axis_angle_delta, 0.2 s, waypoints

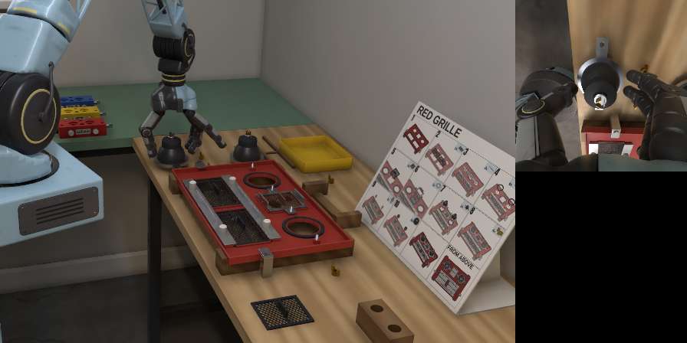R 599 327 18, 1 0 -100, 95 -30 1, 81, tips 0 -54 176, 30 51 178, 0 51 178, -30 124 157. Camera -332 -1118 728, 59 70 -41, 78 -62 6

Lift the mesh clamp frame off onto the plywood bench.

position: 0.0 -0.1 3.1; thumb: 0.0 0.0 0.0; index: 0.0 0.1 0.0; middle: 0.0 0.0 0.0; ring: 0.0 0.0 0.0
